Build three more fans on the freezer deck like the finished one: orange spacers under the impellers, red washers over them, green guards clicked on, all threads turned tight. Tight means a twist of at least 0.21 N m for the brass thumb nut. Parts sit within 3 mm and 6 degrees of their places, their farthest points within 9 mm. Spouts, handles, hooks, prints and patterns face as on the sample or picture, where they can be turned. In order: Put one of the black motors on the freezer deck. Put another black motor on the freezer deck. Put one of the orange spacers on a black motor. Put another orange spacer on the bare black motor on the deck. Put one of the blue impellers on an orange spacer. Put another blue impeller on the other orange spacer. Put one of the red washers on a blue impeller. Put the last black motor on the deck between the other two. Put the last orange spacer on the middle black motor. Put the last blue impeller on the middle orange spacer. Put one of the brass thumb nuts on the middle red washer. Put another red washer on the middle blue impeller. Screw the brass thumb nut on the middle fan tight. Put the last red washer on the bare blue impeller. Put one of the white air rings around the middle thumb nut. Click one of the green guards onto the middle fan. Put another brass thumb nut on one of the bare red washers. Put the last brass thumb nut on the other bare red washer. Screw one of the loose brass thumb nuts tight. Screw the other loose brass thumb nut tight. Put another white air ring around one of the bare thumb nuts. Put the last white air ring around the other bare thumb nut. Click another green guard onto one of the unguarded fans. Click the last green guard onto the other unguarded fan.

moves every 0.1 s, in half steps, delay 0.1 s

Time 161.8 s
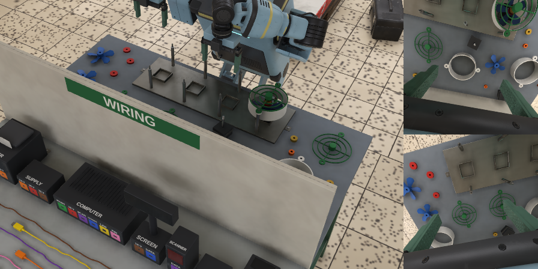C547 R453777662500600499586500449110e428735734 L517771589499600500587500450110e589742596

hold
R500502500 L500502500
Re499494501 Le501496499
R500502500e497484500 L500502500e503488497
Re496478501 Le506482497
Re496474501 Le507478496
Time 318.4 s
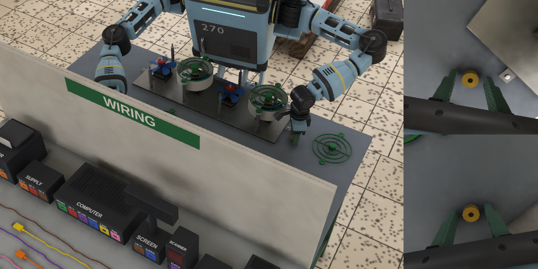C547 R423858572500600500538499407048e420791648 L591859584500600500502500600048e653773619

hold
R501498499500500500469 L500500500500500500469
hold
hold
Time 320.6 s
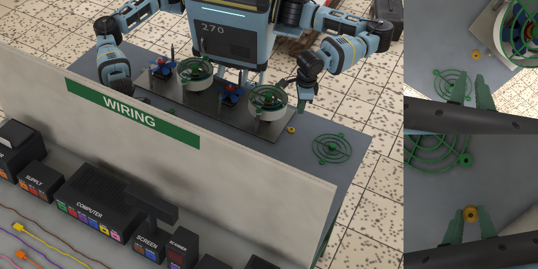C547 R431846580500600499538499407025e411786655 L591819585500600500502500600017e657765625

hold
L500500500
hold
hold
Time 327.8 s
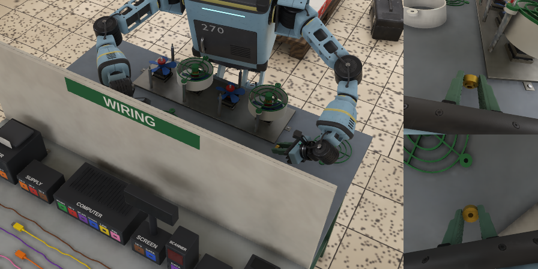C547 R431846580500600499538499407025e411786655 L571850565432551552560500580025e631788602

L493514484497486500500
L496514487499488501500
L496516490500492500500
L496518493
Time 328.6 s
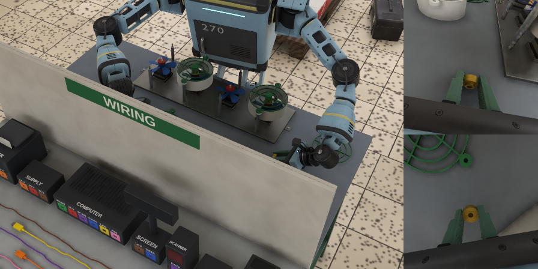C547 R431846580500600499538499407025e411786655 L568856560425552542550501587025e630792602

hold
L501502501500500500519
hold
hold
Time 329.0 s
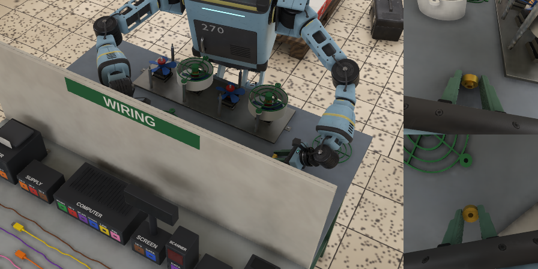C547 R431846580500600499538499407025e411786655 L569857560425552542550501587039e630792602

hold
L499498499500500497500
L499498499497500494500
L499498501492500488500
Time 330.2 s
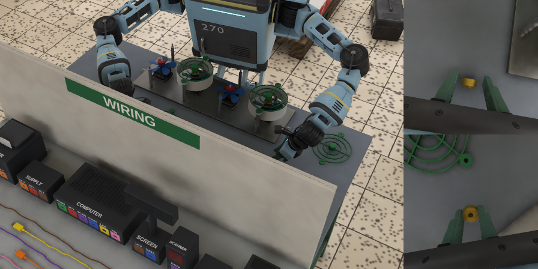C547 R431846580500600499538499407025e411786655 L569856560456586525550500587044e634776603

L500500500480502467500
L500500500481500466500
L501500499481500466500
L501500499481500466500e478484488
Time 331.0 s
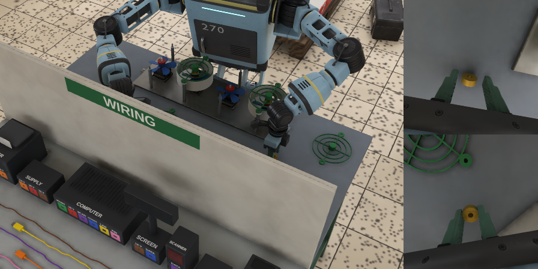C547 R431845580500600499538499407025e411786655 L569855560504600497550500587044e626767598

L501504499480500467500e461506482
L501504499481500468500
L503506500483500467500
L500502500481500468500
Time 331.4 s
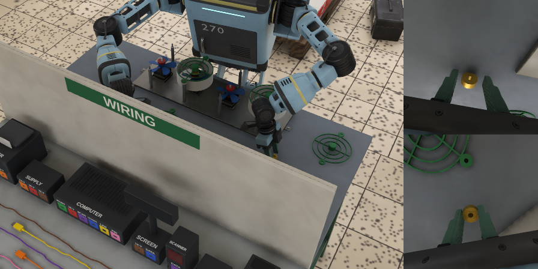C547 R431846580500600499538499407025e411786655 L569856560529594483550500587044e617767594

L500506500482500470500e454520486
L501504499485500476500
L503504500491500484500
L500500500495500491500
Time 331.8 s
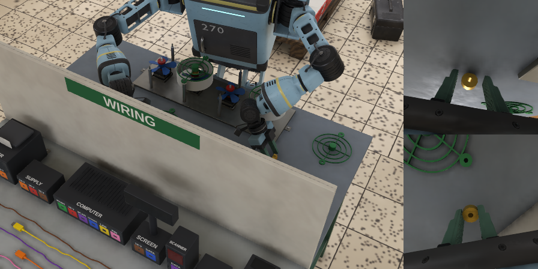C547 R431846580500600499538499407025e411786655 L569857560547584472550501587044e607770591

hold
L500500500
hold
hold
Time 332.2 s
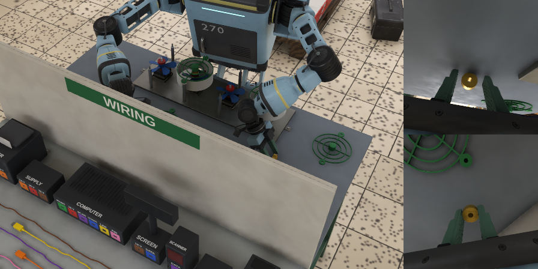C547 R431846580500600499538499407025e411786655 L570857560549582471550501587044e605770591

L500500500500500500473
hold
hold
hold
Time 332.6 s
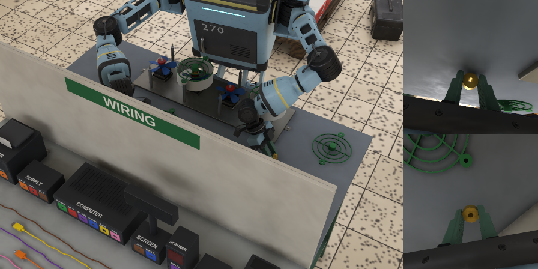C547 R431846580500600499538499407025e411786655 L570857560549582471550501587025e605770591

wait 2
L500496500501500501490
L500486500503500503500
L500482500505500509500
L499486501512500519500
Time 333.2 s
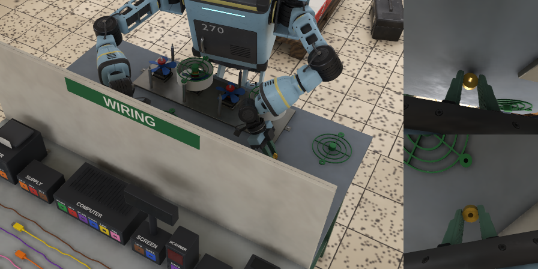C547 R431846580500600499538499407025e411786655 L570856560548583472550500587025e606769591

L499492501518500527500
L500496500519500532500
L500500500517500533500
L499500501519500534500
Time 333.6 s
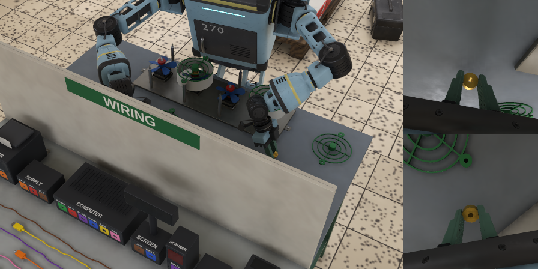C547 R431846580500600499538499407025e411786655 L569854560532593482550500587025e616768594

L499500501519500534500
L500500500520500533500
L500498500520500533500
L499498501519500534500
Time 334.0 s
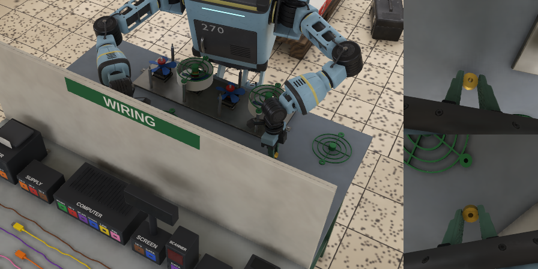C547 R431846580500600499538499407025e411786655 L569854560507600496550500586025e627771598

L500500500519498534500
L500500500520498533500
L500498500520500533500
L500498500517500533500
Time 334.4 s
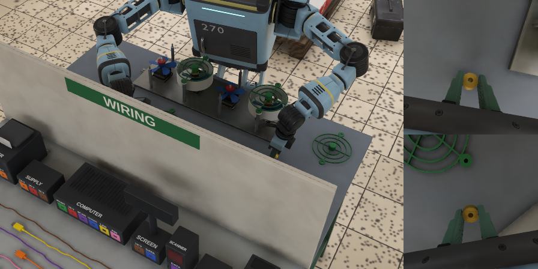C547 R431846580500600499538499407025e411786655 L569854560481598511550500587025e634775602

L500500500517500533500
L499500501520500533500
L499500501520500533500
L500500500519500532500
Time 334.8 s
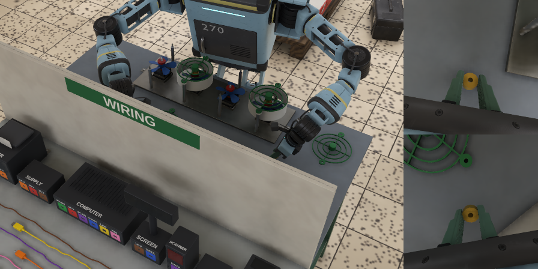C547 R431846580500600499538499407025e411786655 L569854560458587524550500587025e637780604

L500498500516500529500
L500498500515500527500
L500498500512500524500
L500500500512500522500
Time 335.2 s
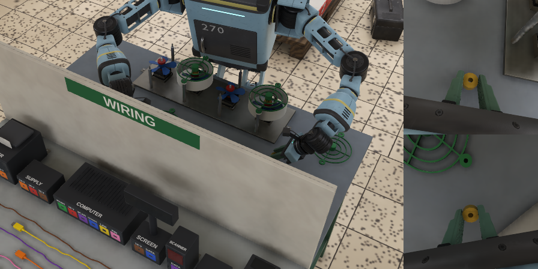C547 R431845580500600499538499407025e411786655 L569853560440572534550500587025e636787605

L500500500511500517500
L500502500508500514500
L499508501505500511500
L499514501504500507500
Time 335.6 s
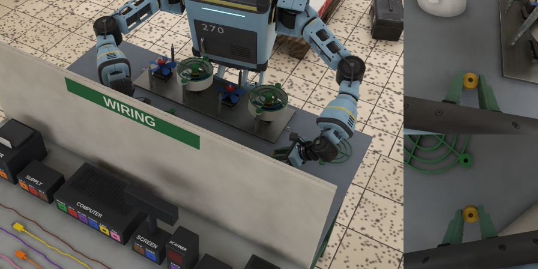C547 R431846580500600499538499407025e411786655 L569854560430560539550501587025e634791604

L501516501503500503500e489506494
L501512499
L500508500
hold
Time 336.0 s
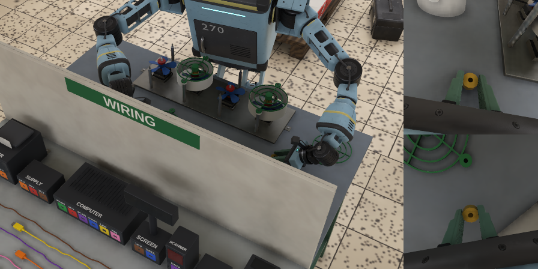C547 R431845580500600499538499407025e411786655 L569856560428556541550501587025e632793604

hold
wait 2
L500506500501500499523
hold
hold
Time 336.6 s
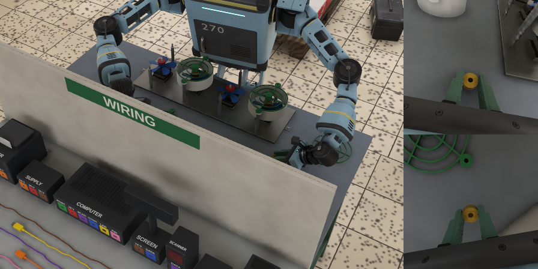C547 R431846580500600499538499407025e412786655 L569856560428556541550501587026e631793604

hold
L501498501499500499500
L501498501497500497500
L500498500495500491500
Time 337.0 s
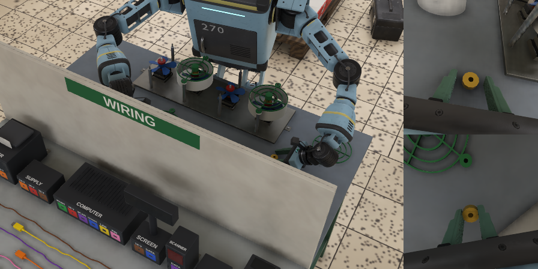C547 R431845580500600499538499407025e411786655 L569857560429557541550500587048e631793604

L499496499491500484500
L499492501488500478500
L501490501485500473500
L500490500482500470500
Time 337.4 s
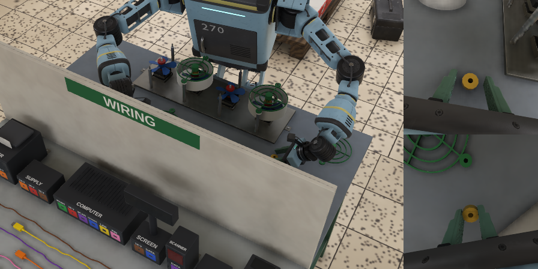C547 R431846580500600499538499407025e411786655 L569856560435566537550500587048e634789604

L500490500482500470500
L501490499484500468500
L501490499483500467500
L501488499481502468500
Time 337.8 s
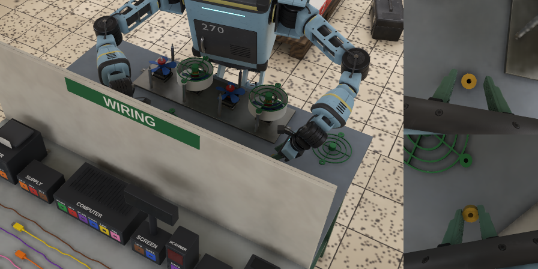C547 R431846580500600499538499407025e411786655 L569854560453584527550500587048e637782605

L503488500482502470500e493464493
L503486500482500470500
L501486499481500468500
L501488499482500470500
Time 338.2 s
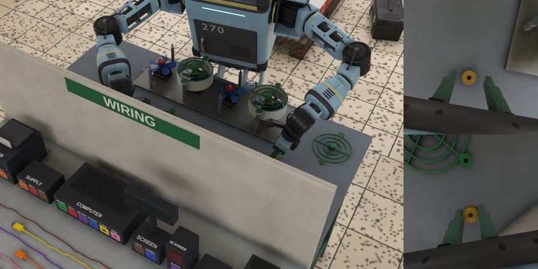C547 R431845580500600499538499407025e412786655 L569851560474595515550500587048e636774603

L501486499484500471500
L501488499487500474500
L501490499491500481500
L503494500493500490500
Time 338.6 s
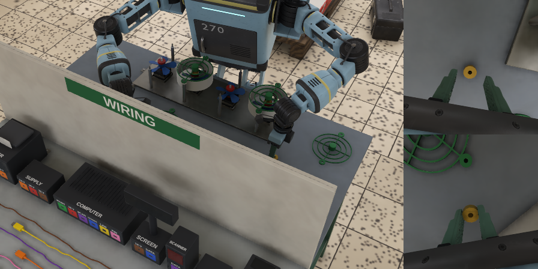C547 R431846580500600499538499407025e412786655 L570848560495600503550500587048e632769601

hold
hold
L500500500501500499500
hold
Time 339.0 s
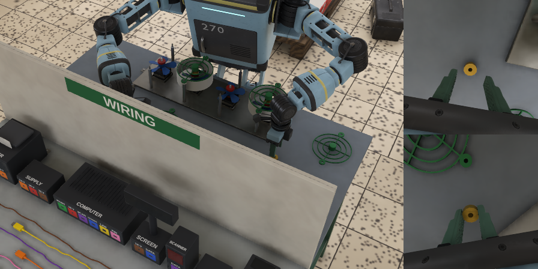C547 R431846580500600499538499407025e412786655 L570847560500600499550501587048e631769601

hold
L500508500500496500500
L500516500500490500500
L500524500500486500500
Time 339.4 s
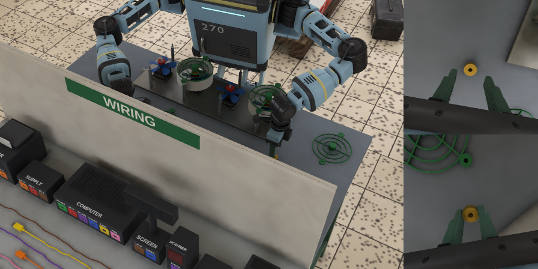C547 R431845580500600499538499407025e412786655 L570848560500600500549500587048e630769600

L501530499499482501500
L501536499
L500538500500496500500
L499528501
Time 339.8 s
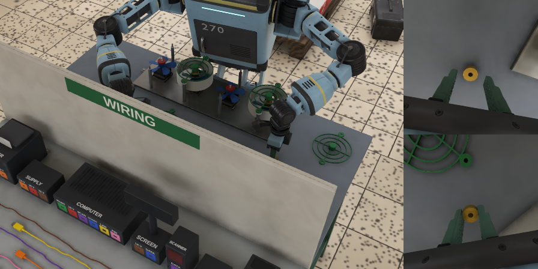C547 R431846580500600499538499407025e412786655 L570854559500600500539500592048e630772600

L500518500e494500497
hold
hold
hold
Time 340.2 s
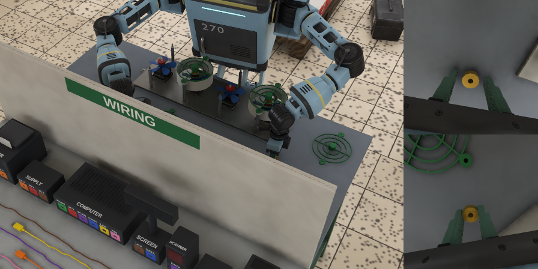C547 R431846580500600499538499407025e412786655 L570858559500600500539500592048e628773599

L500500500500500500469
hold
hold
hold
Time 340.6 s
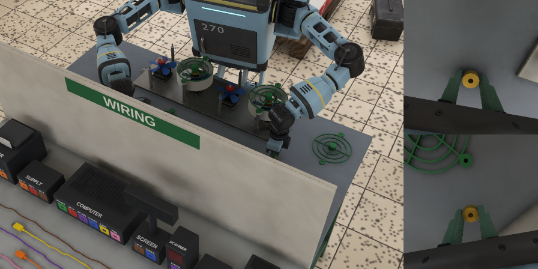C547 R431846580500600499538499407025e412786655 L570858559500600500539500592026e628773599

hold
hold
L500494500
L500482500
L500460500
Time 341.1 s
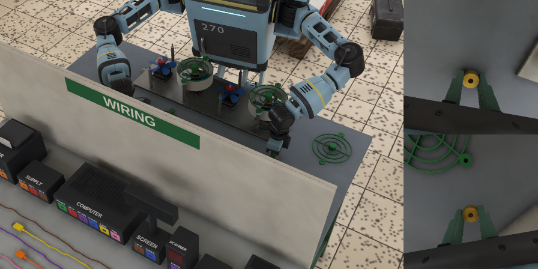C547 R431846580500600499538499407025e412786655 L570857559500600500539500592025e628772599

L501432501
L500410500
L500398500
L500398500e510458510
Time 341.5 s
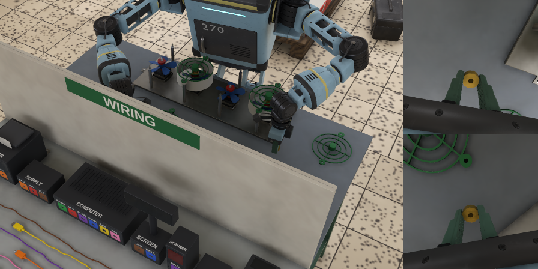C547 R431845580500600499538499407025e412786655 L570842560500600499539501592025e631767601

L500406500e505460509
L500426500e504472507
L500450500e501482504
L501472499
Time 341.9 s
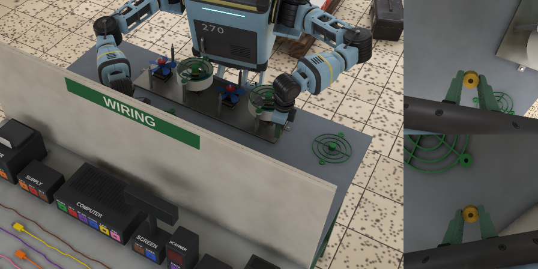C547 R431845580500600499538499407025e411786655 L570823560500600500539500592025e633760603

hold
hold
hold
hold
B493496497
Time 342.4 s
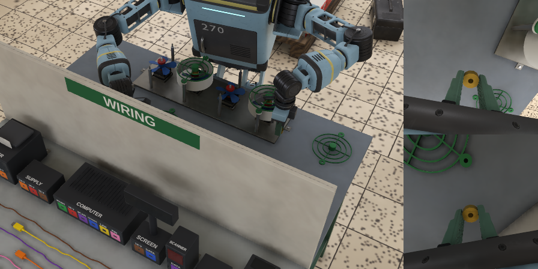C547 R431846580500600499538499407025e411786655 L570821560500600500539500592025e633758603

B480489491
B467481485
B457476480
B452473478
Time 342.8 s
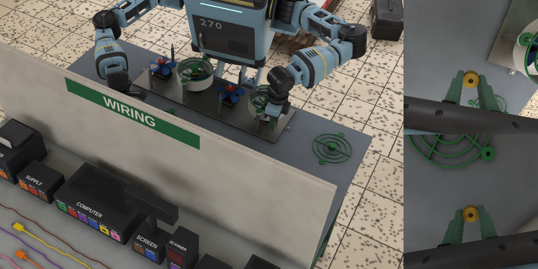C547 R425846594500600500535500406025e409786666 L564821569500600500542500591025e629758609

B453474479
B458477481
B468482485
B482489491
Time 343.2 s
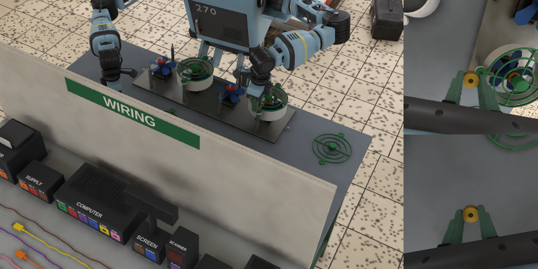C547 R415845624500600499529499404025e403786697 L551821591500600499548500588025e619758626

L500502494
hold
hold
hold
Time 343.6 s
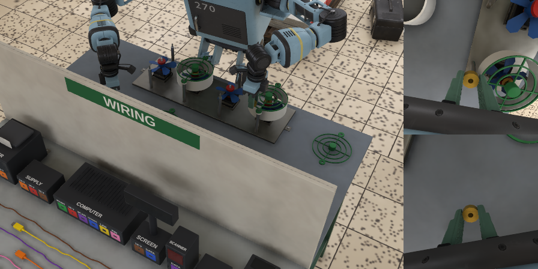C547 R413846627500600500528499404025e401786705 L549821593500600500548500588025e616758630

hold
hold
hold
hold
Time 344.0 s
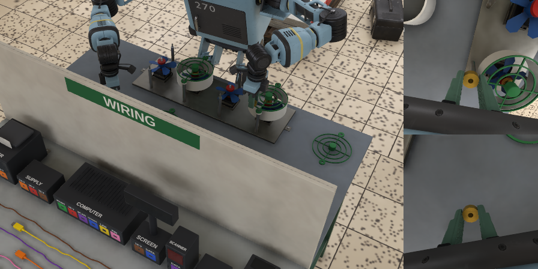C547 R413845628500600499528499404025e402786704 L549821593500600500548500587025e617758630

L500500500
hold
R503496503 L498500504500498500500
R508490509 L495500513500496500500
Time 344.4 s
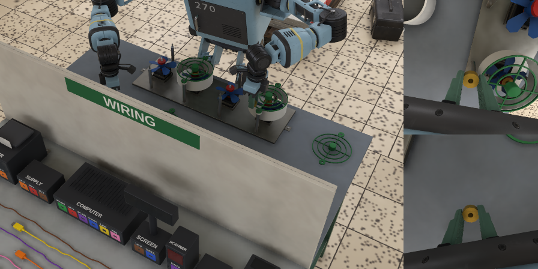C547 R413845628500600499528499404025e401786704 L549821593500600500548500588025e617758630

R519478520 L488498528500490500500
R534462536 L477496549500482500500
R545448551 L467498567500476500500
R552438558 L459498582500470500500
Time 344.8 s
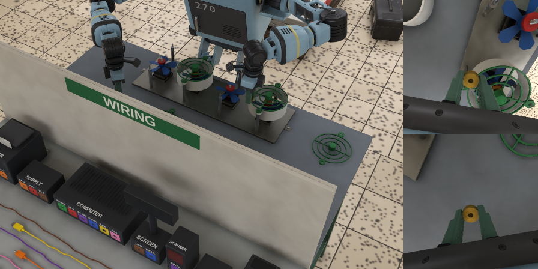C547 R419839634500600499528499404025e399784707 L546821601500600500539500592025e617758630

R559436562 L458498589500466500500
R562438565 L456498591500466500500e476482492
R565446568 L459498588501466501500e468478492
R567454571 L462498580503470500500
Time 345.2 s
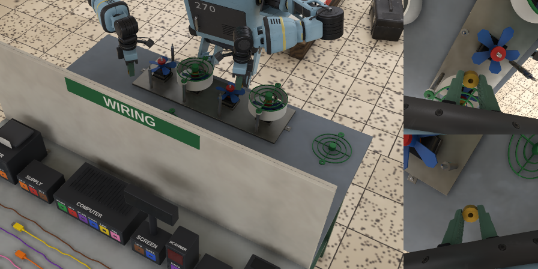C547 R432826647500600499528499404025e394779714 L536821620500600499515501599025e613755629

R570464574 L470498564500476500500
R573476577 L480500543500484500500
R571486576 L489498524501490501500
R569496570 L495500510
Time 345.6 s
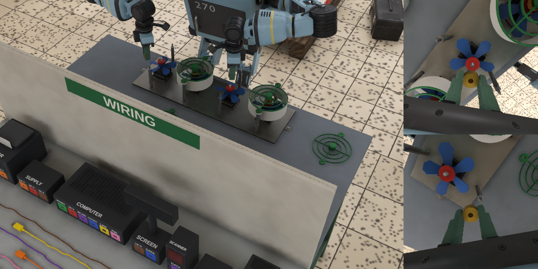C547 R447819663500600498528499404025e392776717 L531820633500600499500501600025e606752627

R559502560e505496490
R540504542
R522504523
R510502510
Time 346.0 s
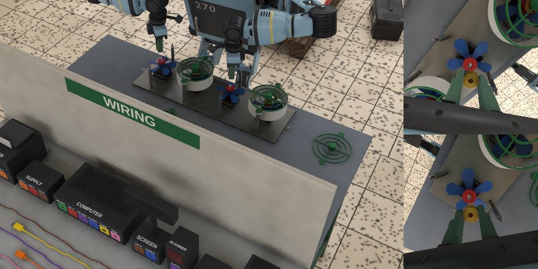C547 R458820674500600499528499404025e393776715 L530820633500600500498500600025e606752627

hold
hold
R500518497 L499516499
R502534496 L499532499499500499500
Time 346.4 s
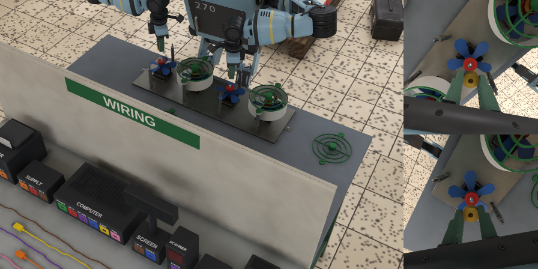C547 R459820675500600499528499404025e393776715 L530820633500600500499500600025e606752627

R502540496 L499538499
R499536499 L500534500
R500530500 L500530500e494506497
R500524500 L500524500
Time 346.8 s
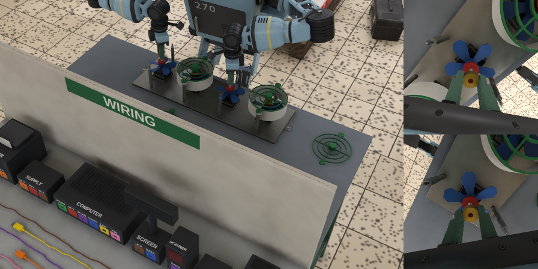C547 R459828674500600499528499404025e393781715 L530828633500600499499501600025e604756626

R500518500 L500518500
R500516500 L500516500
R500510500 L500512500
R500508500 L500510500
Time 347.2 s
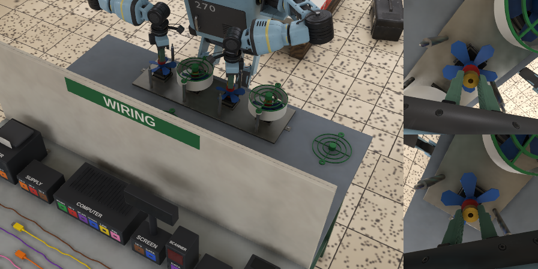C547 R459832674500600499528499404025e393783716 L530832633500600499499501600025e603757625

hold
R500502500
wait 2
R500502500500546500500 L499500501500544500500
R500502500500590500500 L499500501500586500500
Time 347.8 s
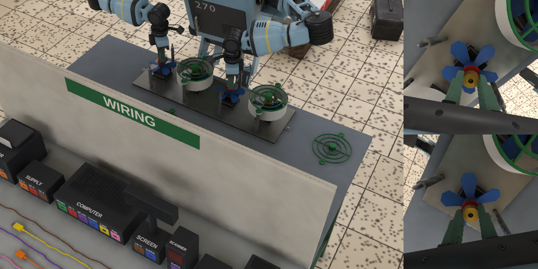C547 R459833674500600499528499404025e393783716 L530833633501600499498501600025e603758625

R500502500500608500500 L501500501501602501500e501500501
R500502500500610500500e500504497 L501500501501606501500
R500502500500610500500 L500500503500606500500
R500502500500610500500 L499500501500604500500
